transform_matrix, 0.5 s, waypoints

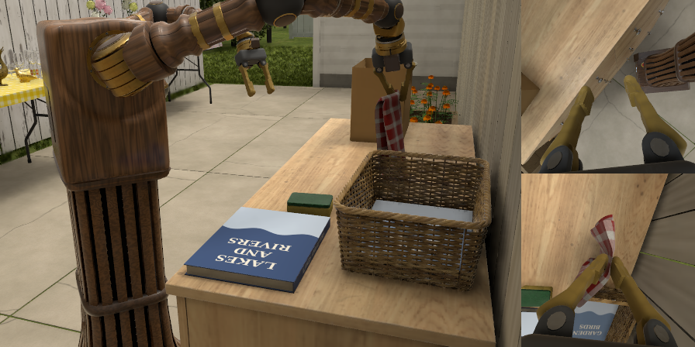R 655 -315 1049, 34 14 -93, 73 -66 17, 3. L 494 111 1018, 6 -50 -87, -99 -12 0, 51. Camera -156 -1282 1279, 40 86 -32, 90 -43 -3
right matrix: 0.593 0.731 0.338 0.655 0.737 -0.662 0.137 -0.315 0.324 0.167 -0.931 1.049; gripper: 0.003
left matrix: 0.105 -0.993 0.061 0.494 -0.860 -0.121 -0.496 0.111 0.500 -0.001 -0.866 1.018; gripper: 0.051

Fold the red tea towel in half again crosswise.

right matrix: 0.660 0.730 0.178 0.655 0.732 -0.678 0.065 -0.312 0.168 0.087 -0.982 1.048; gripper: 0.000
left matrix: 0.105 -0.993 0.061 0.494 -0.860 -0.121 -0.496 0.111 0.500 0.000 -0.866 1.018
